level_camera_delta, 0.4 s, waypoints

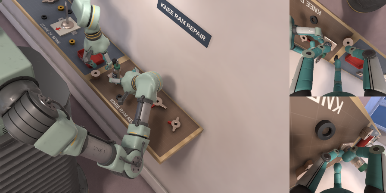R 28 985 827, -38 72 58, -41 -69 59, 17, tips 0 11 140, 16 10 109, -16 9 109. L -57 902 851, 20 98 5, -95 21 -24, 44, tips 0 30 147, 26 -15 147, -26 -15 146. Base. Camera 1814, 10 79 61, 99 -12 0

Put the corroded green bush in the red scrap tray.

R499520499496501499516t500452518i500499502m500500500 L532450494506498474499t500499500i500500500m500500500 B500500500
